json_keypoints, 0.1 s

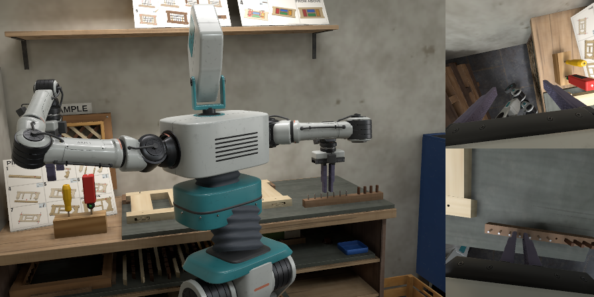R 83 -613 85, 0 0 -100, -43 -90 0, 17. L 330 419 306, 0 0 -100, 88 -47 0, 128. Base. Camera -1072 835 620, 78 -60 -19, -62 -79 -4
{"right": {"points": [82.9, -613.6, 204.6, 91.2, -596.4, 84.7, 75.0, -630.1, 84.6]}, "left": {"points": [330.2, 419.6, 426.0, 395.7, 384.4, 306.2, 265.3, 454.4, 305.7]}, "base": [0.0, 0.0, 0.000]}

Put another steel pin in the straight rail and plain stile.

{"right": {"points": [83.4, -612.5, 197.6, 91.3, -596.3, 77.5, 75.1, -630.0, 77.7]}, "left": {"points": [330.1, 419.6, 426.0, 395.6, 384.4, 306.2, 265.2, 454.4, 305.7]}}
